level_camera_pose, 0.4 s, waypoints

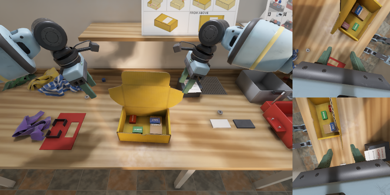R 154 346 411, -23 97 -1, 0 1 100, 57. L -203 330 369, 23 97 7, 29 0 -96, 59. Base. Head 0 46. Camera 571, 0 71 70, 100 0 0
R539586353477597499500501600057 L449582342523597507529500404059 B500500500 E500500

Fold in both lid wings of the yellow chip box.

R538588353477597500500500600057 L459587357524597498492500400059
